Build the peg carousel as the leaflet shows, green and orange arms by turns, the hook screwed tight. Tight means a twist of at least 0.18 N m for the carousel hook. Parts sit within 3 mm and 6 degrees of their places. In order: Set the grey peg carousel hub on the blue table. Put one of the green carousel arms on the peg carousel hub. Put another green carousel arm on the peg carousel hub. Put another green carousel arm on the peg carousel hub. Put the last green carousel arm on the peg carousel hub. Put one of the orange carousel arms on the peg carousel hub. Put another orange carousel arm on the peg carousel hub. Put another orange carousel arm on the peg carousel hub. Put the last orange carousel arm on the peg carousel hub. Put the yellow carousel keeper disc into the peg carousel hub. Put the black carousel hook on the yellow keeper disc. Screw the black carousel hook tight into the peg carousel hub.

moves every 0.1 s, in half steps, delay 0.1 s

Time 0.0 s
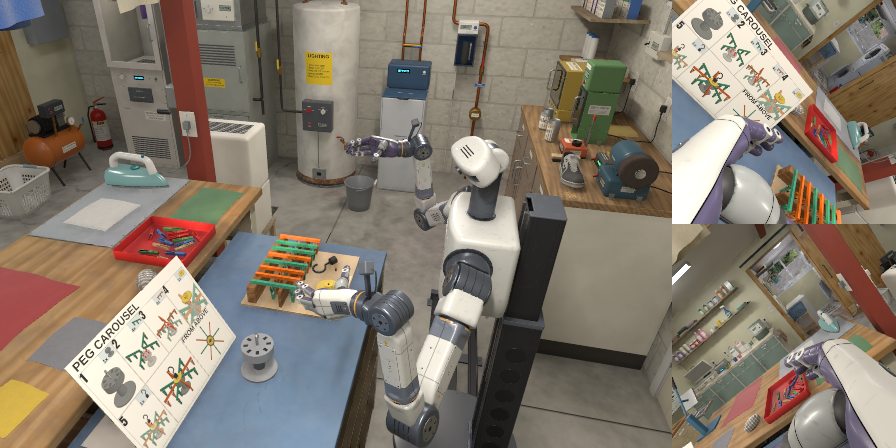C531 R523658637427513433431484571096t515488623i521606624m504606625r487607622l472604602e594736666 L493671477482515597594474522096t515512623i521394624m504394625r487393622l472396602e544739433

hold
R500498500 L500498500
R500490500e500490500 L500490500e500490500
R500480500e500480500 L500480500e500480500
R500470500e501470498 L500470500e502470501
R500462500e501462498 L500462500e502462501
R500452500e499452502 L500452500e498452499
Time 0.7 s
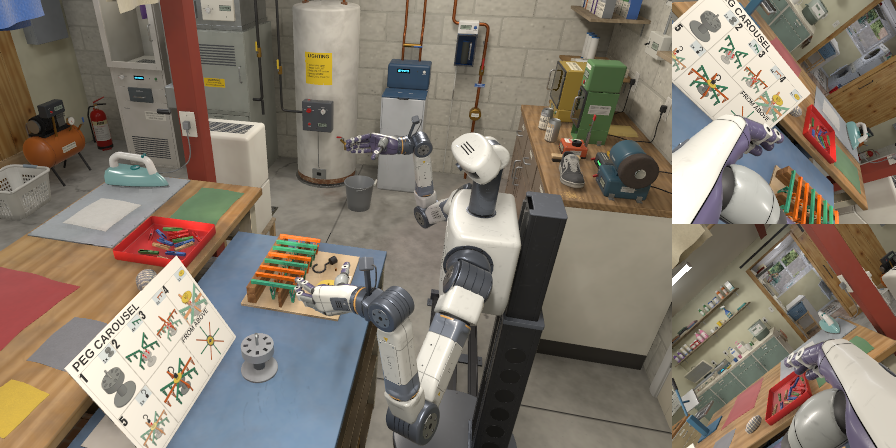C531 R523655637427514433431484571096t515488623i521606624m504606625r487607622l472604602e594733666 L493669477482515597594474521096t515512623i521394624m504394625r487393622l472396602e544736433

R500442500e497442508 L500442500e495442494
R500444500e497442508 L500444500e495444494
R500448500e499448504 L500448500e498450496
R500454500e500454500 L500454500e500456500
R500454500e500454500 L500454500e500454500
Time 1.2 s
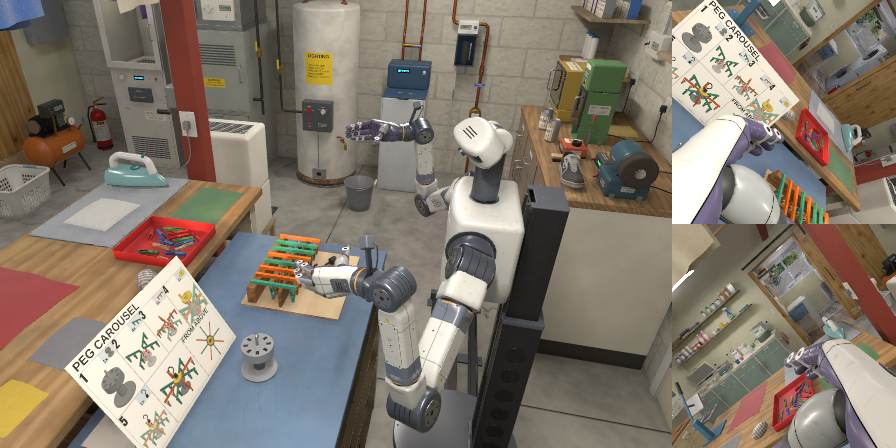C531 R523642637427514433431484571096t515488623i521606624m504606625r487607622l472604602e594720667 L493655477482515597594474521096t515512623i521394624m504394625r487393622l472396602e544723432

R500456500e501456498 L500456500e502456501
R500454500e501454498 L500454500e502454501
R500452500e500452500 L500452500e502452501
R500450500e499450502 L500450500e500450500
R500452500e500454500 L500454500e500454500
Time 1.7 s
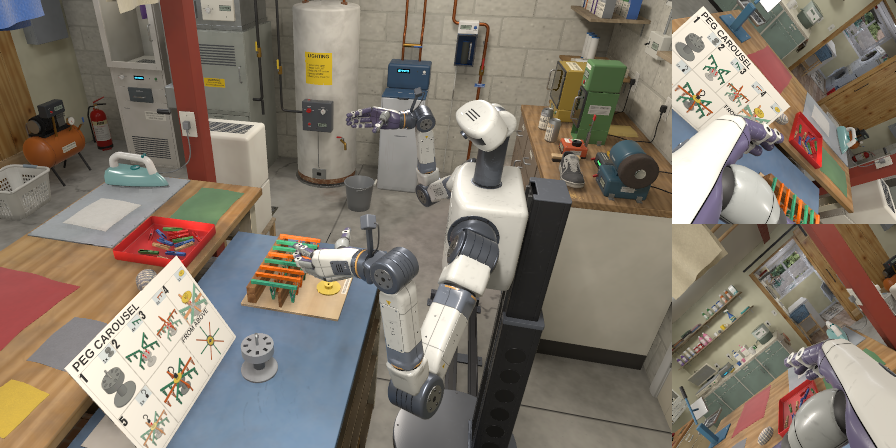C531 R523631637427514433431484571096t515488623i521606624m504606625r487607622l472604602e594709667 L493644477482515597594474521096t515512623i521394624m504394625r487393622l472396602e544712432

R500456500e501456498 L500456500e502456501
R500454500e500454500 L500454500e500454500
R500454500e500456500 L500454500e500454500
R500452500e500452500 L500452500e500452500
R500452500e501454498 L500452500e500452500
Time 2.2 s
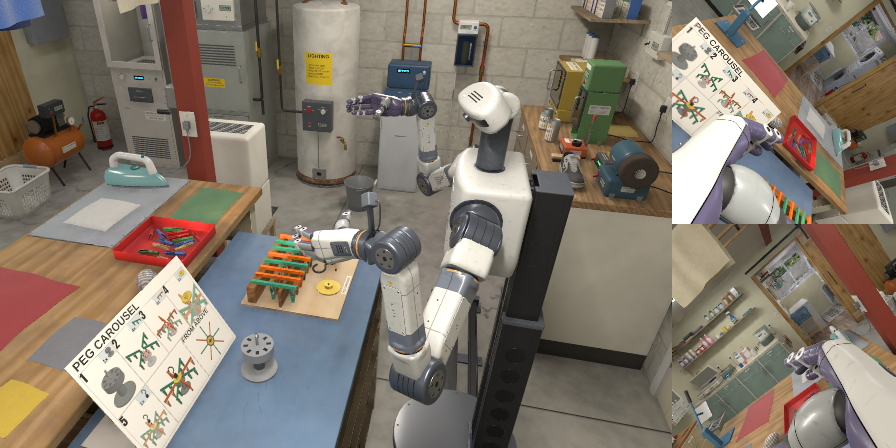C531 R523619637427513433431484571096t515488623i521606624m504606625r487607622l472604602e594697667 L493633477482515597594474521096t515512623i521394624m504394625r487393622l472396602e544701432

R500452500e501452498 L500452500e502452501
R500452500e500452500 L500452500e500452500
R500454500e500454500 L500454500e500454500
R500454500e500454500 L500454500e500454500
R500454500e501456498 L500454500e500454503
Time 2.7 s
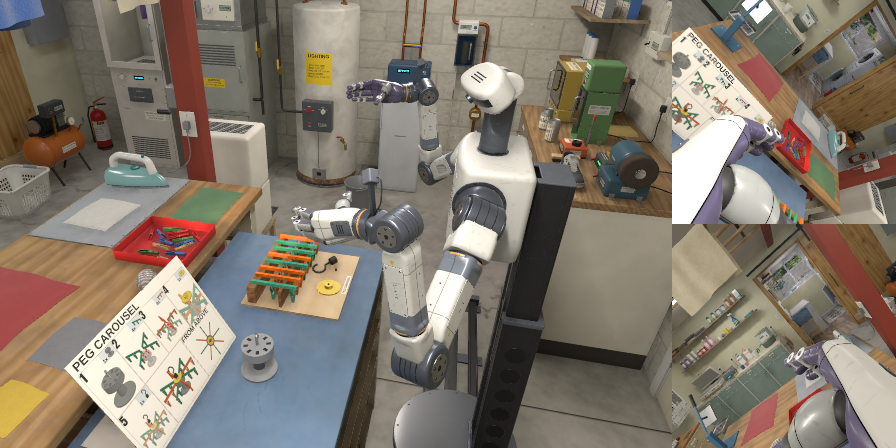C531 R523608637427514433431484571096t515488623i521606624m504606625r487607622l472604602e594686667 L493621477482515597594474521096t515512623i521394624m504394625r487393622l472396602e544689432

R500450500e500452500 L500450500e499452502
R502450501e500452500 L500452500e500452500
R500456500e500456497 L500456500e502456501
R500466500e502466491 L500466500e505464506
R500476500e502478491 L500476500e504474508
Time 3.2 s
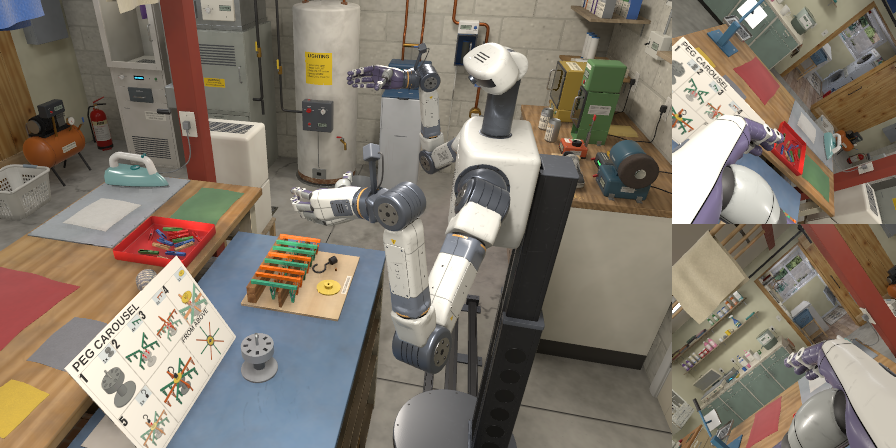C531 R523597637427513433431484571096t515488623i521606624m504606625r487607622l472604602e594675667 L493610477482515597594474521096t515512623i521394624m504394625r487393622l472396602e544678432

R500486500e502488494 L500486500e502486504
hold
L500498500
hold
hold
B500501501
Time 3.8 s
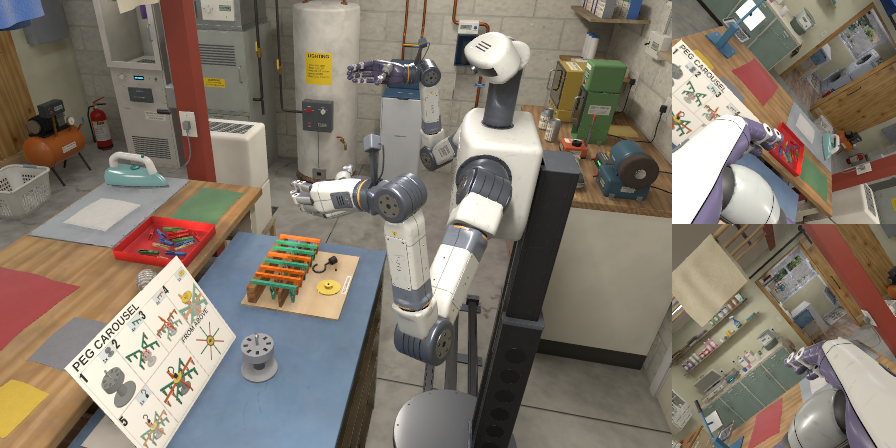C531 R523593637427513433431484571096t515488623i521606624m504606625r487607622l472604602e594672665 L493607477482515597594474522096t515512623i521394624m504394625r487393622l472396602e545675433

B500507506
B500517515
B500530527
B500541537
B501551545
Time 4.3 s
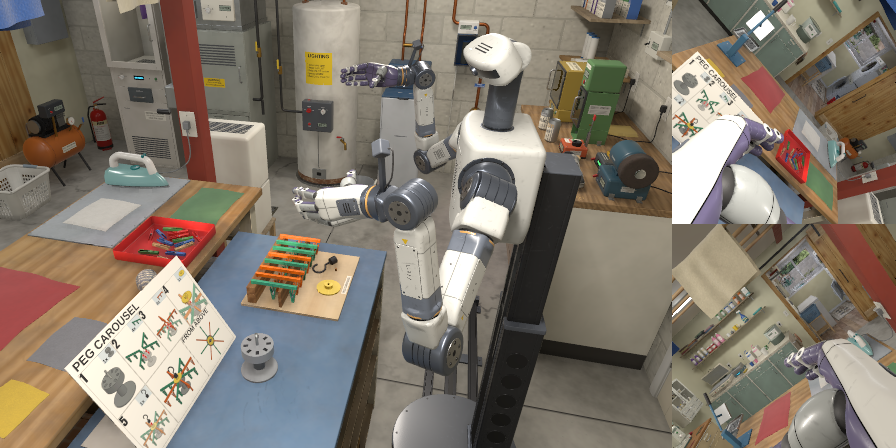C531 R516594626431513429428484567096t515488623i521606624m504606625r487607622l472604602e587672659 L494606464476515596593475527096t515512623i521394624m504394625r487393622l472396602e547675424

B503559552
B505564556
B508566559
B512566560
B514563558
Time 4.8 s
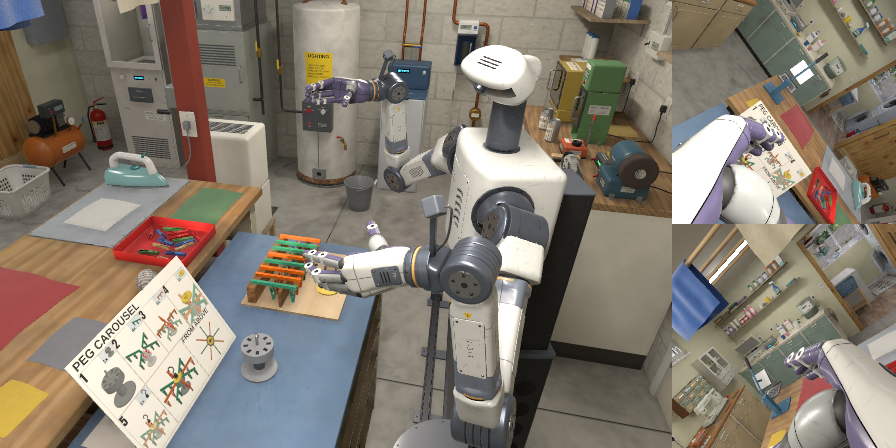C531 R494593578445513418417484553096t515488623i521606624m504606625r487607622l472604602e557672622 L501607415460515591587474542096t515512623i521394624m504394625r487393622l472396602e562675384

B515560554
B516552548
B516543541
B513532532
B509522522
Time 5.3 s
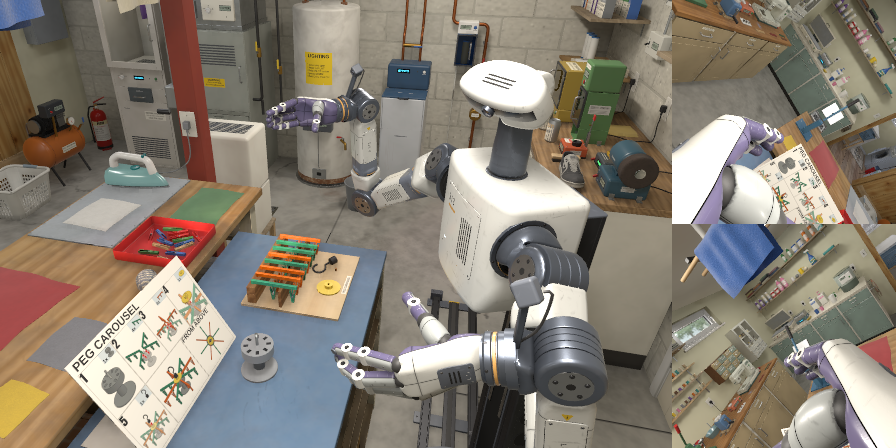C531 R474593522462514409408484536096t515488623i521606624m504606625r487607622l472604602e528672582 L512607364443514581577474559096t515512623i521394624m504394625r487393622l472396602e577675349

B504511511
hold
hold
hold
hold
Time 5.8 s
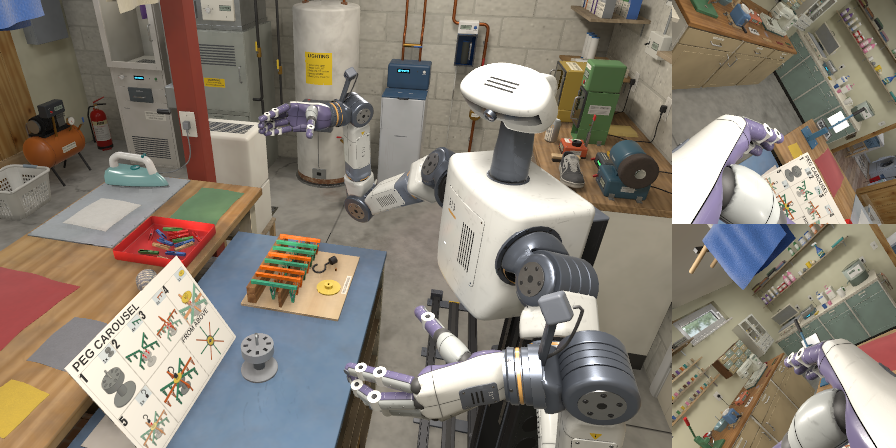C531 R472593515464513408407484533096t515488623i521606624m504606625r487607622l472604602e522672573 L515607358441514579575474561096t515512623i521394624m504394625r487393622l472396602e581675342

hold
hold
R501500498
hold
hold
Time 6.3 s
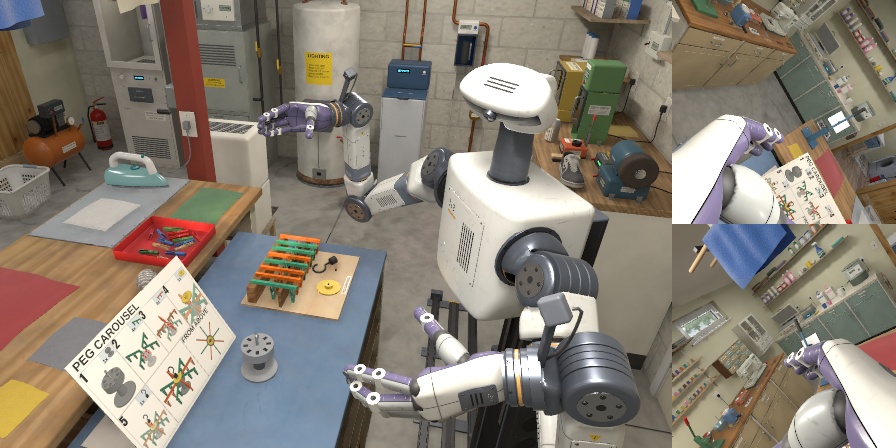C531 R471593515464514408407484533096t515488623i521606624m504606625r487607622l472604602e522672573 L515607358441514579575474561096t515512623i521394624m504394625r487393622l472396602e581675342

hold
hold
hold
Ri501500500r500487501l500497502
Ri502500500m501500500r500460494l502476507
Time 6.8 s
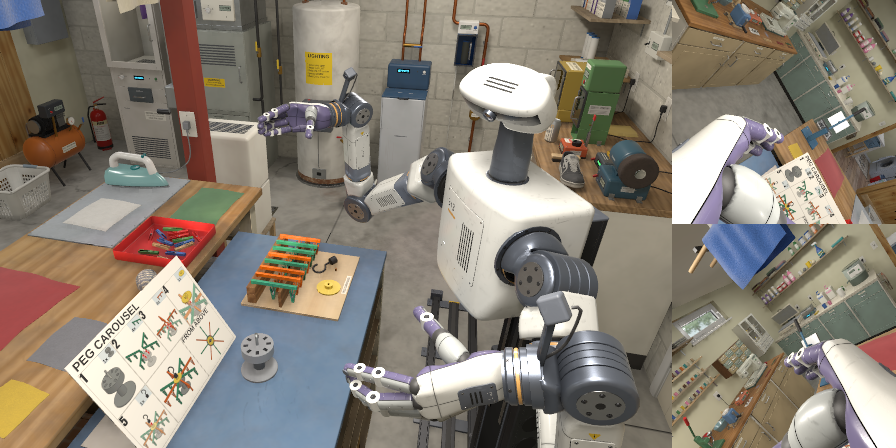C531 R471593515464514408407484533096t515488623i521606624m504606625r487606622l472604602e522672572 L515607358441514579575474561096t515512623i521394624m504394625r487393622l472396602e581675342

Ri502500500m502500500r502440468l506444494
Rm502500500r503450451l507440465
Rr502477455l504464454
Rr501496476l501492466
Rr500500492l500501489
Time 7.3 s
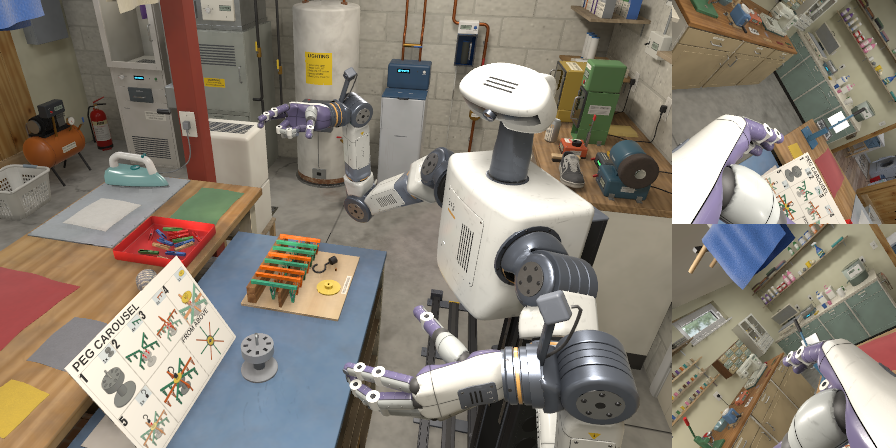C531 R471593515464513408407484533096t515488623i523606624m506606625r490540571l478538568e522672572 L515607359441515579575474561096t515512623i521394624m504394625r487393622l472396602e581675342

Rr500500497l501500498
Rl501500498e516492519
Re537482545
Re552470561
Rl500500499e556464562
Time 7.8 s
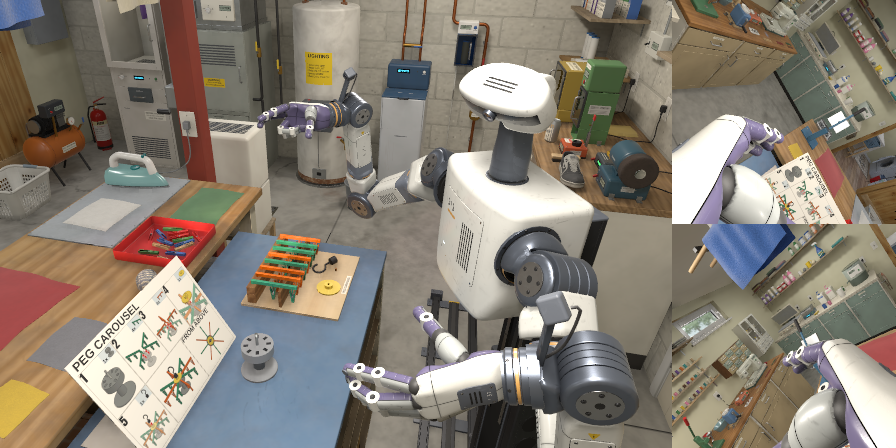C531 R471593515464514408407484533096t515488623i523606624m506606625r490540566l479539561e525670576 L515607358441515579575474561096t515512623i521394624m504394625r487393622l472396602e581675342

Re557462557
Re555458553
Re553456549
Re549456544
R499500502e547456537
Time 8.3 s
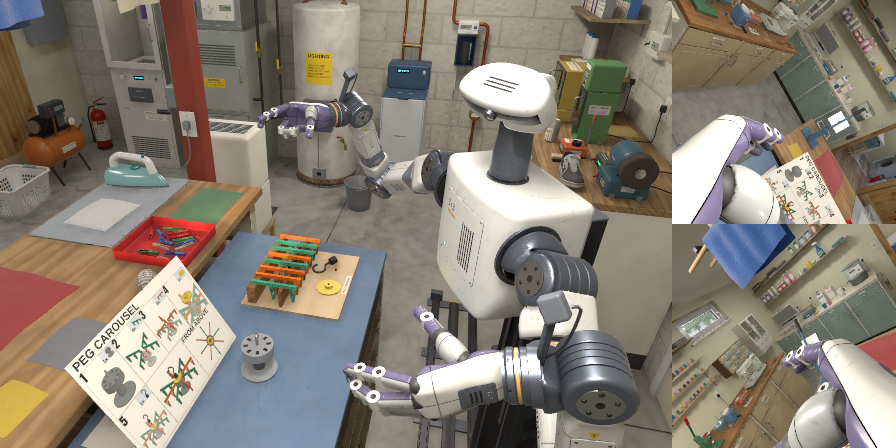C531 R471593515465514407407484533096t515488623i523606624m506606625r490540566l479539560e539661590 L515607359441515579575474561096t515512623i521394624m504394625r487393622l472396602e581675342

Re543458532
Re538458529
Re535460524
Re532462521
Re530464517
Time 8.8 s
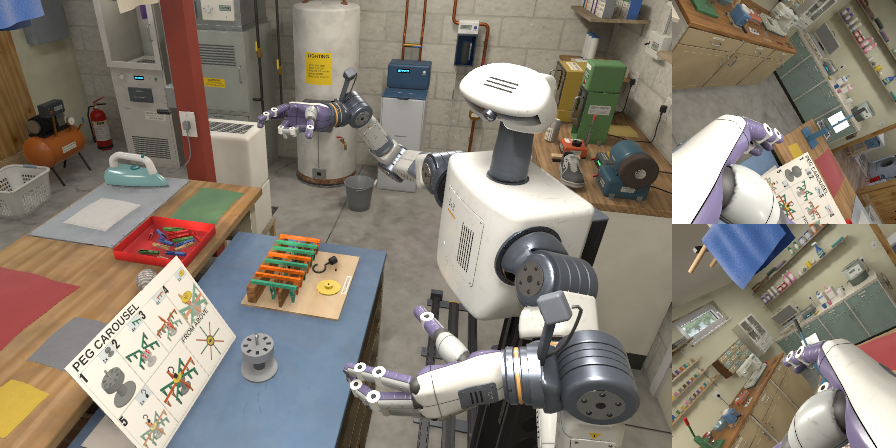C531 R471593515465514407407484533096t515488623i523606624m506606625r490540566l479539560e549650597 L515607359441515579575474561096t515512623i521394624m504394625r487393622l472396602e581675342

R501496498496498502500t500506501i500491501m500493500e525472514 L496506502496502499500
R504478495483492512500t500512501i500485501m500488500e516494505 L479520514484506495500
R504460491468484526500t500514501i501486500m500488500e507518498 L460542527470510490500
R505442494449474539500t500513500i501489500m500488500e498536489 L439564542455516487500
R507434500435468547500t500513500i500488500m500488500e483550480 L430580550446522485500
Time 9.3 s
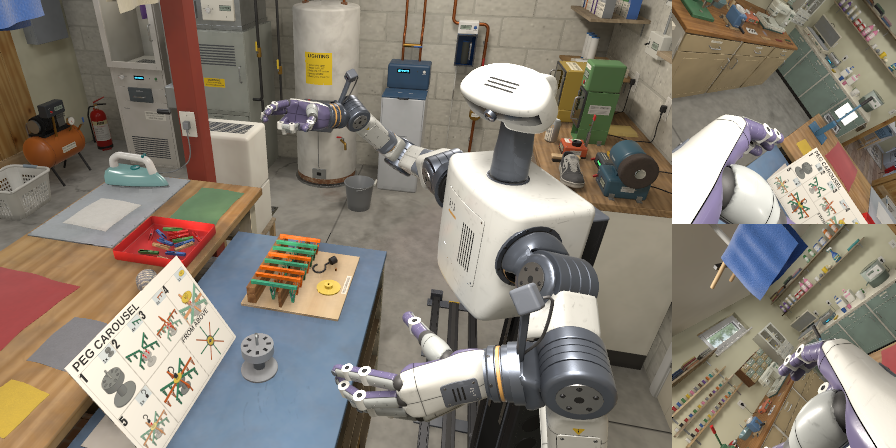C531 R472588514471497404407478529076t515501624i524590625m506594625r490540566l479539560e553646600 L510612362445527579577479560096t515512623i521394624m504394625r487393622l472396602e581674341

R512436517425468547500t500513500i500487500m500488500e464578461 L430590557445526487500
R516444529421468543500t500513500i500488500m500488500 L436596562446528489500
R514456545417468538500t500511500i500488500m500488500e433624413 L445598564450530490500
R509470559415468534500t500509500i500495500m500488500e431620396 L449598565452532491500
R498488576411470526500t500508500i500495500m500495500e440612383 L457602565456532492500
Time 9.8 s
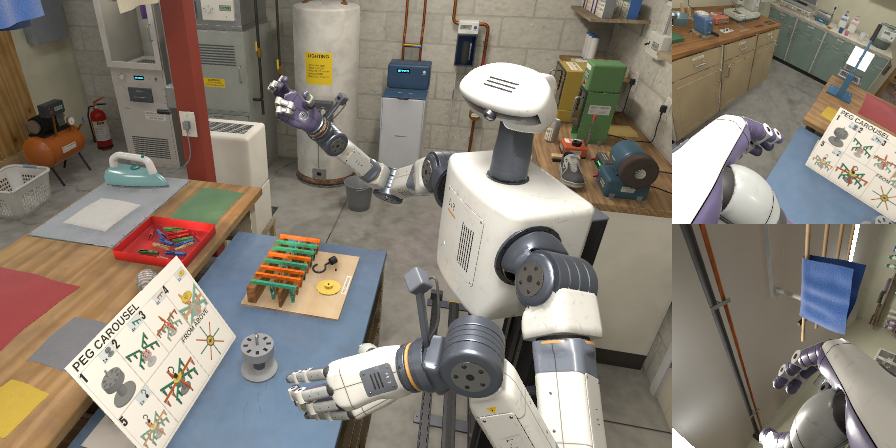C531 R477573519502442418411462524041t515518624i524573625m506576625r490540566l479539560e544666589 L497633374465562570587494549096t515512623i521394624m504394625r487393622l472396602e582671339

R489508584411472519500t500503500m500495500e445608367 L464604568461534496500
R475528591408474509500t500503500e452600350 L473606570468534496500
R463546593409476502500t500507498i499496499m500495498r500500499l500500499e459590335 L479606572471536498500
R453564587411478496500t500501500i500499500m500499500r500501500e470570336 L487608570477536498500
R445578581416480489500e479552337 L496608572481536498500
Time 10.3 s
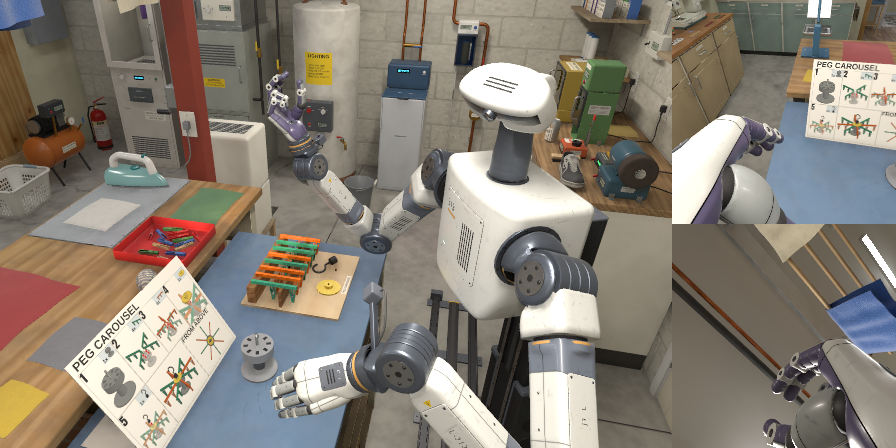C531 R474574542525405481410470531025t515527624i524567625m506567625r490540566l479539560e532690557 L490659390486583554597501523096t515512623i521394624m504394625r487393622l472396602e578673341

R440590570420480483500e488536362 L506608572487534498500
R439598559424480481500t500499500i500501500e498520416 L513606572491532498500
R437606545430480477500e504508468 L522604571497530498500
R435612534433482473500e507502498 L526596569501526498500
R436616522438482469500e505502504 L527580560506522499500
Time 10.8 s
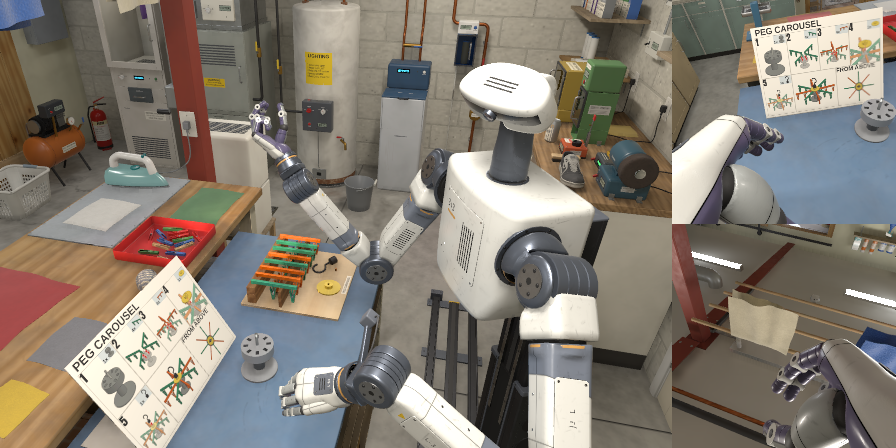C531 R457599562509415551403505524026t515526624i524567625m506567625r490541566l478539559e530698532 L492687409503588547600501492096t515512623i521394624m504394625r487393622l472396602e580681348

R438618509441480469500e502502497 L524560545507516498500
R442620497445480467500e501502498 L513532522
R446620485446480465500e501502496 L505512506
R451620476447478463500e499498504
R457620468449478465500e499500494
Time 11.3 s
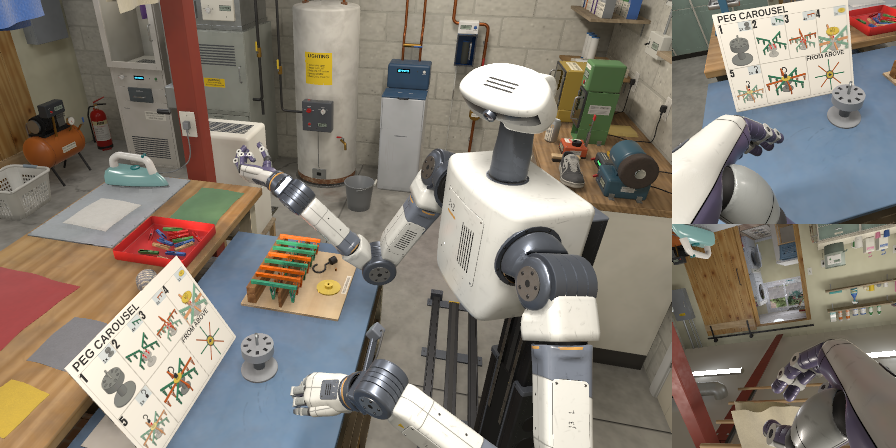C531 R442629563478449583407537499026t515526624i524567625m506567625r490541566l478539559e531699532 L496697416509587549599500483096t515512623i521394624m504394625r487393622l472396602e585686352

R461618459451476461500e500498507
R467618450453476463500e497500500
R473614442454474461500e499500494
R479612434454472461500e499500502
R485608426455470459500e498498499
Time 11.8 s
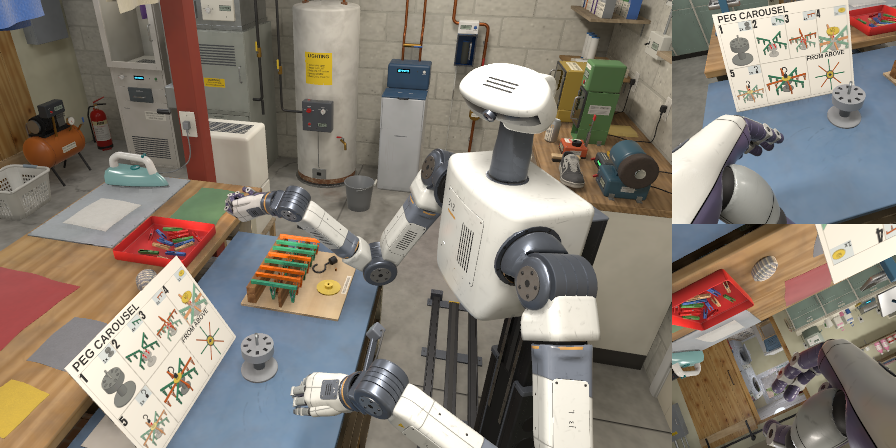C531 R433659552452494588426556463026t515526624i524567625m506567625r490541566l478539559e531699531 L496697416509587549599500483096t515512623i521394624m504394625r487393622l472396602e585686352

R493604420455470459500e498500499
R500600413455468459500e499498504
R508594409457466461500r500499500
R515588404456462462500e500502500
R523580400454462461500e500502500
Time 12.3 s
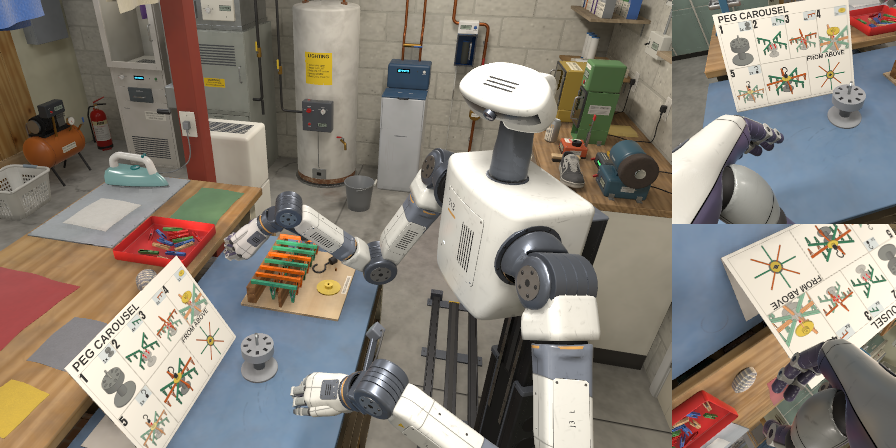C531 R432685531437541566459555427026t515526624i524567625m506567625r490540566l478539559e531699532 L496697416509587549599500483096t515512623i521394624m504394625r487393622l472396602e585686352

R531572396454460461500e498500499
R537562393453460463500e498498506
R544554391450458463500
R548548391450458463500e498498509
R548544399452460467500e503500500
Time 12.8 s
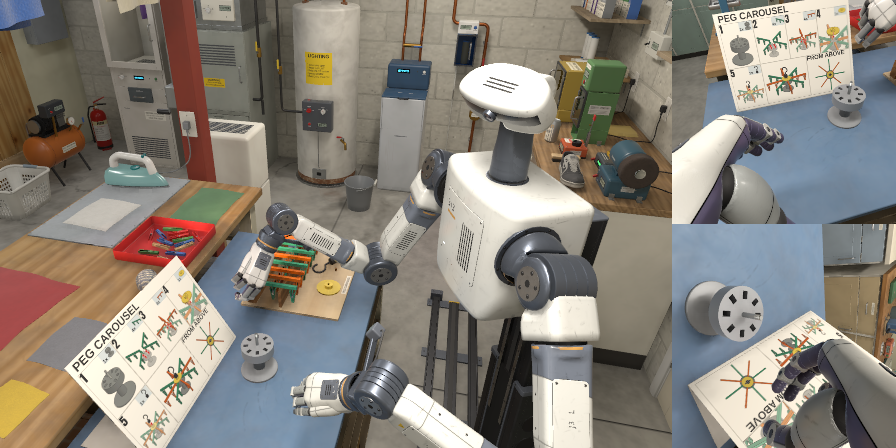C531 R440702504441578522502528404026t515526624i524567625m506567625r490540566l478539559e531699532 L496697416509587549599500483096t515512623i521394624m504394625r487393622l472396602e585686352

R545544413457464471500e505500506
R531550441470476480500e510502510
R518548469483486490500
R507534490
R502514497
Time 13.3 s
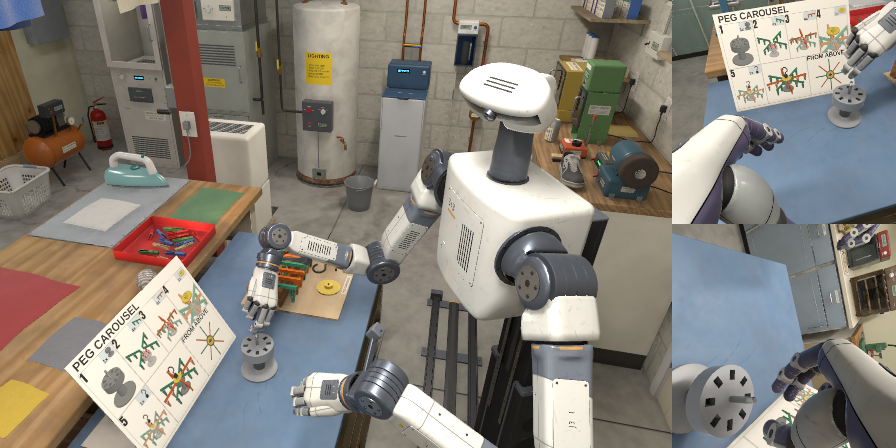C531 R449714487454588489526501403026t515526624i524567625m506567625r490540566l478539559e533699533 L496697416509587549599500483096t515512623i521394624m504394625r487393622l472396602e585686352

hold
hold
R500502500
R502516501
R503530500498500499500
R504536498
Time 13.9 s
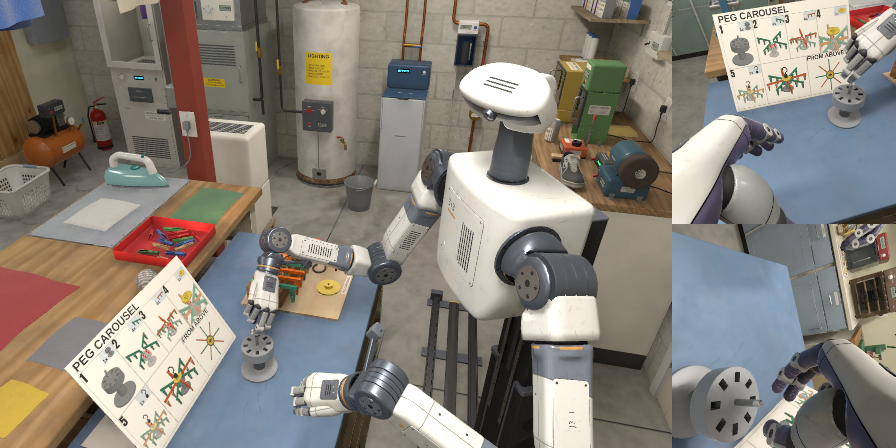C531 R449716487455588488526500403026t515526624i524567625m506567625r490540566l478539559e534700533 L496697416509587549599500483096t515512623i521394624m504394625r487393622l472396602e585686352

R503534500
R502532501
R500528500
R500518500
hold
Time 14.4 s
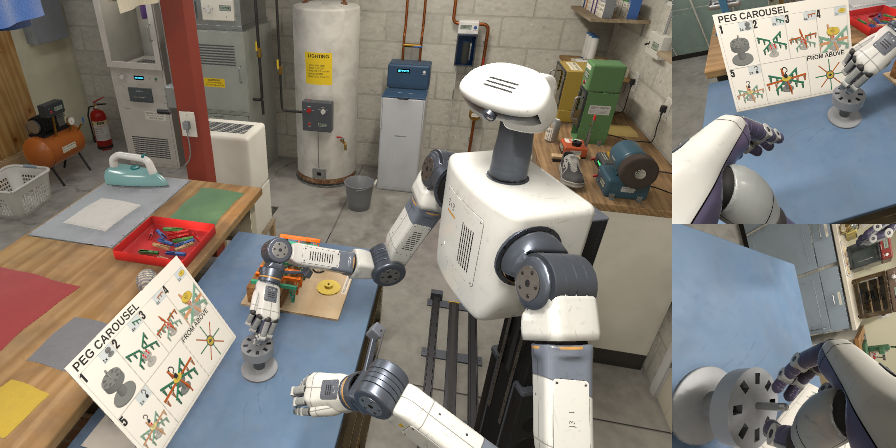C531 R450724487455588487526500403026t515526624i524567625m506567625r490540566l478539559e537701533 L496697416509587549599500483096t515512623i521394624m504394625r487393622l472396602e585686352

hold
hold
Rt500504500i500495500m500495500
hold
Rt500504500i500495500m500495500
Rt500504500i500495500m500495500
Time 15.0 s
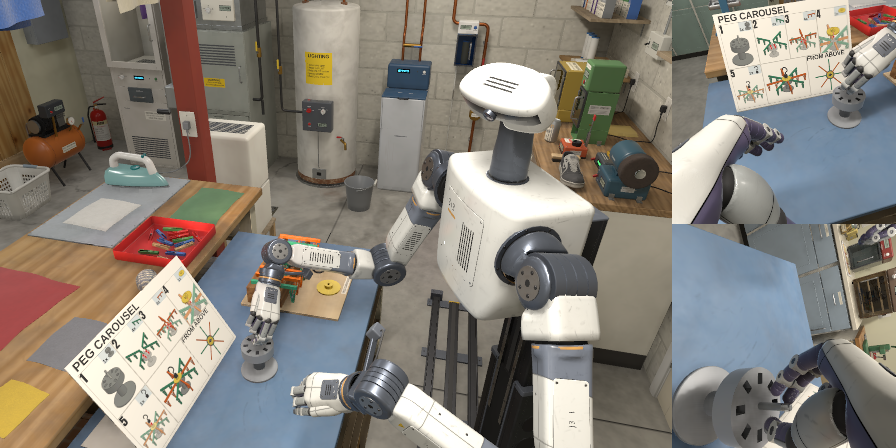C531 R450724487455588487526500403019t515529624i524563625m506563626r490540566l478539559e537701533 L496697416509587549599500483096t515512623i521394624m504394625r487393622l472396602e585686352

Ri500495500m500495500
Rt500503500i500495500m500494500
Rt500504500i500495500m500494500
Rt500504500i500495500m500494500
Rt500504501i500494500m500495500
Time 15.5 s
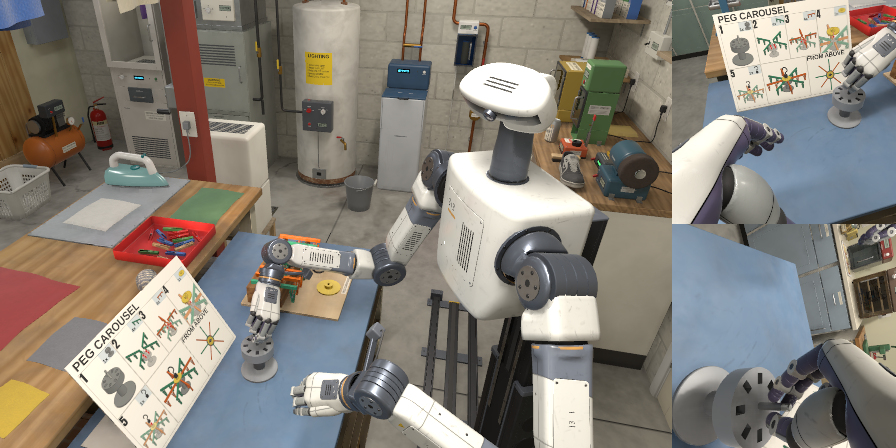C531 R450724487455588487526500403006t515535624i524556626m506555626r490540566l478539559e537701533 L496697416509587549599500483096t515512623i521394624m504394625r487393622l472396602e585686352

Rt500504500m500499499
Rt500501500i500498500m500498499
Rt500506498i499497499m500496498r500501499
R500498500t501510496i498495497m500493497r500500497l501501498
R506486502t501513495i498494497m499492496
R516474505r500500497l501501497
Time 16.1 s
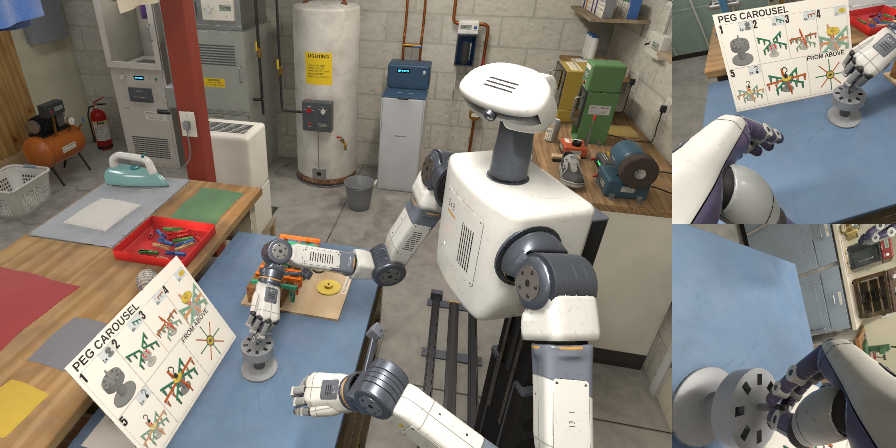C531 R450724487455588487526500403000t515537624i524552626m507552626r490540565l479539559e537701533 L496697416509587549599500483096t515512623i521394624m504394625r487393622l472396602e585686352

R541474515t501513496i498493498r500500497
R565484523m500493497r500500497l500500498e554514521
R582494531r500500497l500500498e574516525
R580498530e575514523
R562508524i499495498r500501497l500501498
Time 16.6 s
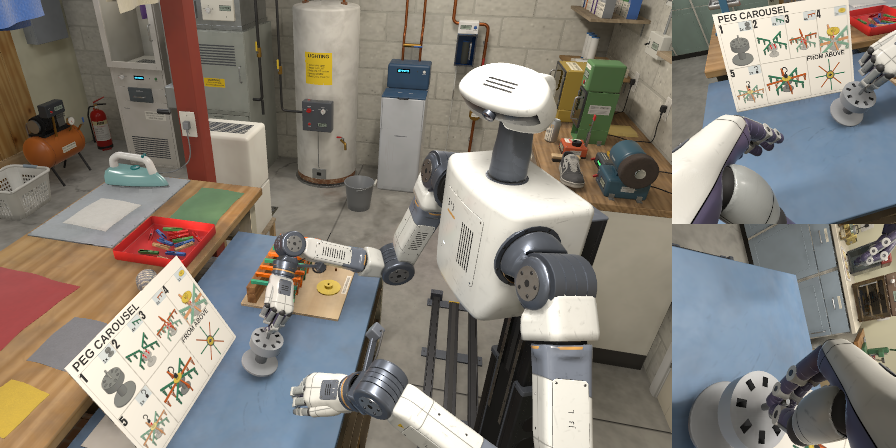C531 R458721490455588488526500403000t517543623i523551625m506549625r490540561l479540555e546703537 L496697416509587549599500483096t515512623i521394624m504394625r487393622l472396602e585686352

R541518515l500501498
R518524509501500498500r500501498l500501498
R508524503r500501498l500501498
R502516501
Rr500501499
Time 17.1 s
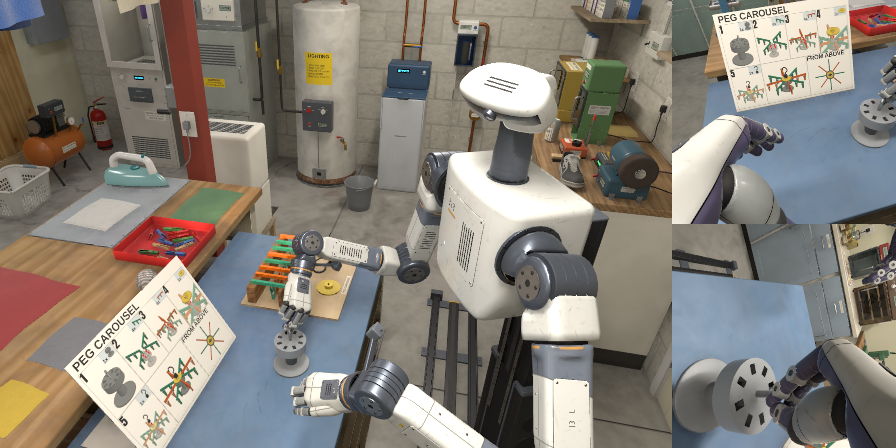C531 R469722494454588487526499403000t516544622i524550625m506547623r490541557l478541552e556704540 L497697416509587549599500483096t515512623i521394624m504394625r487393622l472396602e585686352

Rt500503499i499495498m500499500r500501499l500501499
Rt499498500i500498499m500503501r499501500l501500500
Rt499498500i499499499r499500502l501499502
Rt499497500i499500500m500505502r500499502
R500512503t499493501i501505501m500510503r500498503l501498503
Rt499489501i501511501m500516503r500499506l501498506
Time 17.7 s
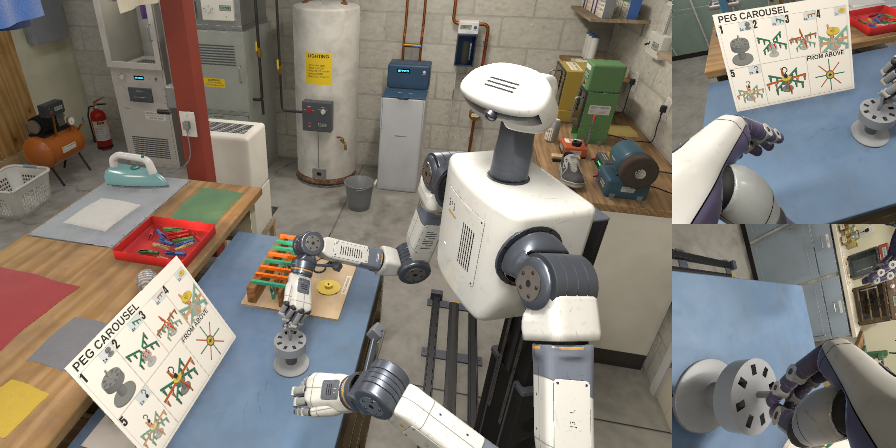C531 R470723494454588487526499403000t516543622i524551625m505546622r490542557l479541552e556704540 L497697416508587549599500483096t515512623i521394624m504394625r487393622l472396602e585686352

R499510502t499488501i501510500m500517503r500499505l500499504
R498496499t499493501i500510500m501517504
R498474499m501514503r500500502l500500502
R488458523502506501500i499504499m501508501r500500502
R471466566501516498500i498501499m501499499r500500502e483490520
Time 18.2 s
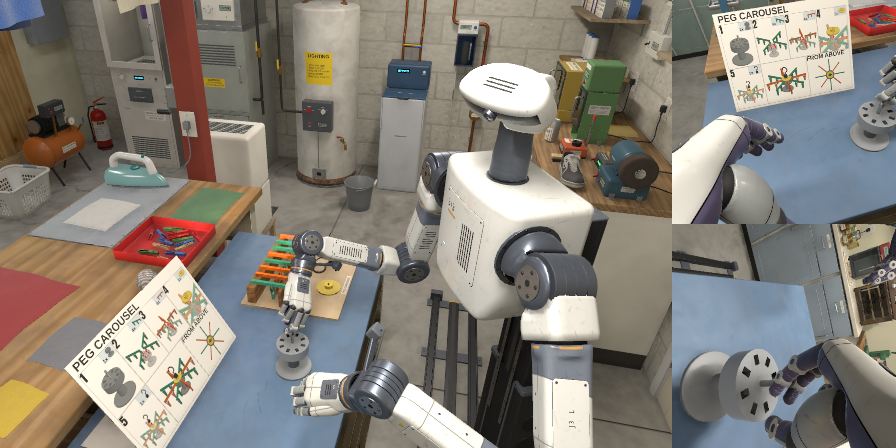C531 R470723494455589488526500403018t515530624i525563626m505564626r490540563l479540557e555704541 L496697416509587549599500483096t515512623i521394624m504394625r487393622l472396602e585686352

R456490602500524497500t500501500i499499500m501495499l500500501e487488528
R446514622500528497500r500500501e489488532
R444528628501528498500i500498500m500498500e490488533
R444530628503530500500i500499500e487486530
R444530628503530500500e484486528
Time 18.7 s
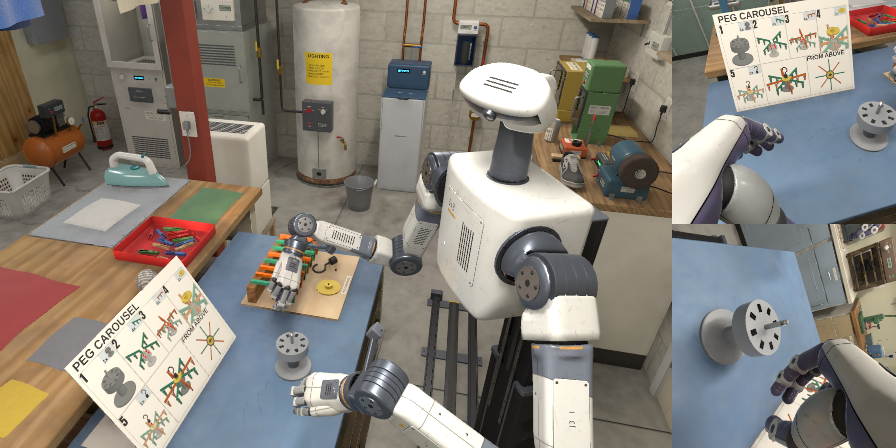C531 R460720517455589496508499400018t515531624i524564625m507564625r490540566l478539559e552702547 L496697416509587549599500483096t515512623i521394624m504394625r487393622l472396602e585686352

R446530629502530501500e481484528
R447530625502528501500e477484528
R450528617503528502500e475482524
R458524596503524502500e477484518
R470516570503518502500e483488512
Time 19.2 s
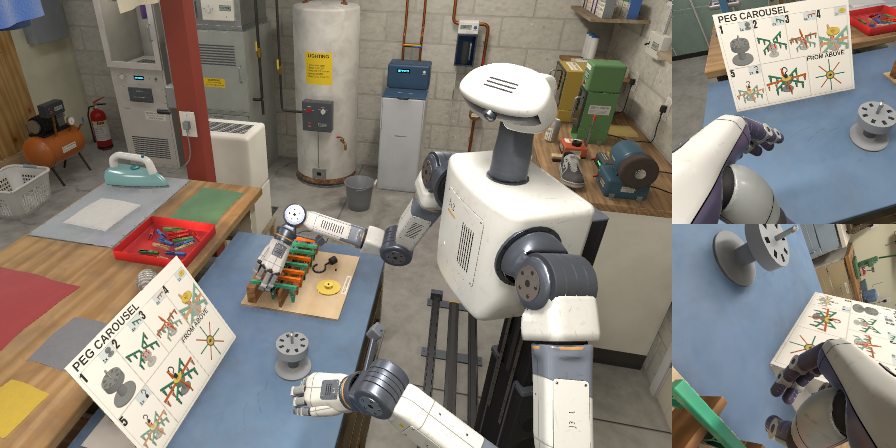C531 R447727547455589507485500401018t515531624i523563625m507564625r490540566l478539559e547698554 L496697416509587549599500483096t515512623i521394624m504394625r487393622l472396602e585686352

R485508541502510501500
R492504517
hold
hold
hold
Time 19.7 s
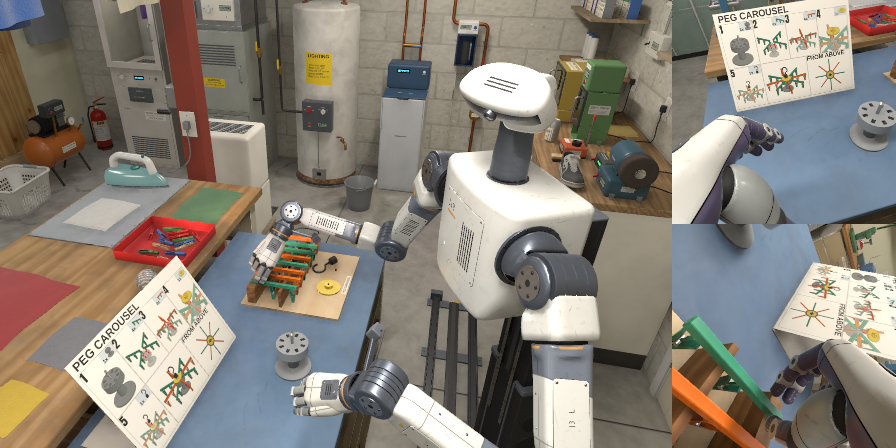C531 R443729558455589512476501403018t515531624i523563625m507564625r490540566l478539559e544696556 L496697416509587549599500483096t515512623i521394624m504394625r487393622l472396602e585686352

R502510497499500502500
R504520498499502502500
R504526498499502502500
R501522498
hold
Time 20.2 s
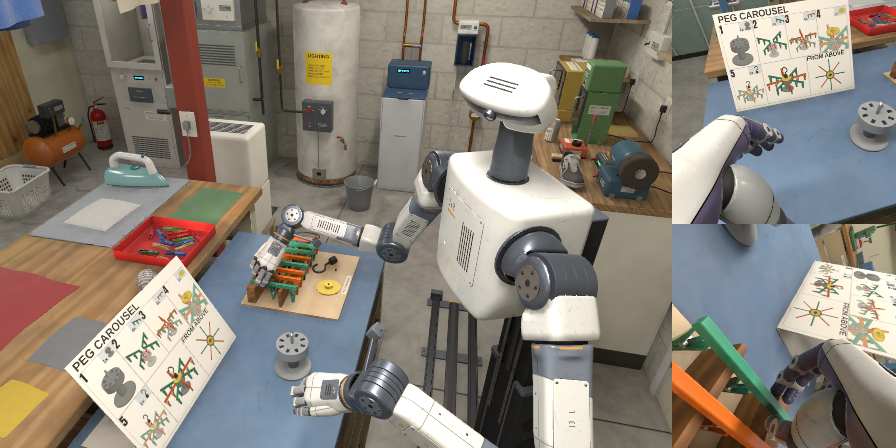C531 R444732557455588512476500403018t515531624i523563625m507564625r490540566l478539559e545697555 L496697416509587549599500483096t515512623i521394624m504394625r487393622l472396602e585686352

hold
hold
Rt500504500i500495500m500495500
hold
Rt500504500i500495500m500495500
Rt500504500i500495500m500495500
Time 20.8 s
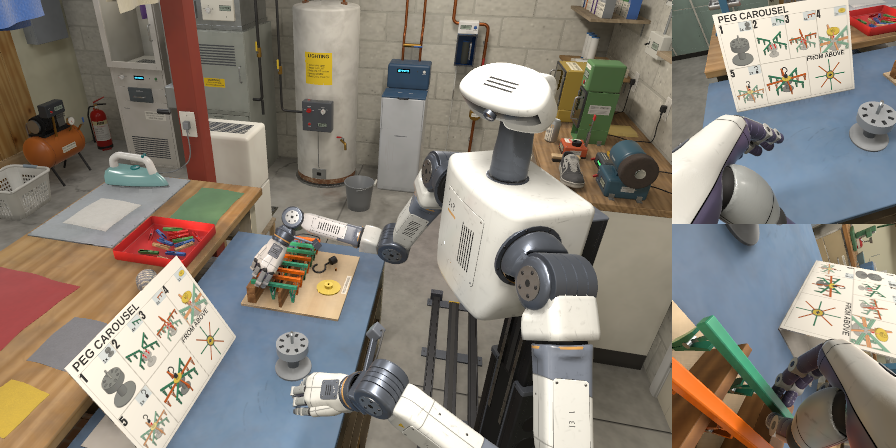C531 R444734557455588512476500403010t515534624i524559625m507559625r490540566l478539559e545697554 L496697416509587549599500483096t515512623i521394624m504394625r487393622l472396602e585686352

Rt500504500i500495500m500495500
Rt501500500i500499500m500499500
Rt501506498i499498498m499498498r500500499
Rt501511496i499496498m499496497r500500497l501500497
Rt501514495i499494497m499494497
